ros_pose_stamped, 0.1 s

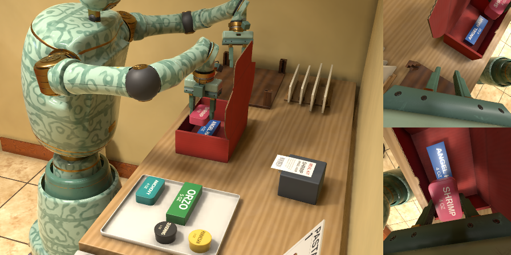R 502 -42 122, -1 0 -100, 99 -11 -1, 55. L 552 270 178, 13 -41 -90, -96 -29 0, 32. Base. Camera 830 -1368 832, -23 84 -49, 96 27 2
right_pose: {position: {x: 0.5020, y: -0.0423, z: 0.1216}, orientation: {x: -0.745, y: -0.666, z: 0.003, w: 0.003}}
right_gripper: {position: 0.0552}
left_pose: {position: {x: 0.5525, y: 0.2702, z: 0.1781}, orientation: {x: 0.783, y: -0.582, z: 0.177, w: 0.129}}
left_gripper: {position: 0.0319}
base: {forward: 0.0000, left: 0.0000, turn_left: 0.000}

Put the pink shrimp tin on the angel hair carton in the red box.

right_pose: {position: {x: 0.5094, y: 0.0088, z: 0.1140}, orientation: {x: -0.734, y: -0.679, z: 0.000, w: 0.001}}
right_gripper: {position: 0.0453}
left_pose: {position: {x: 0.5523, y: 0.2701, z: 0.1782}, orientation: {x: 0.783, y: -0.582, z: 0.177, w: 0.130}}
base: {forward: 0.0000, left: -0.0001, turn_left: 0.000}
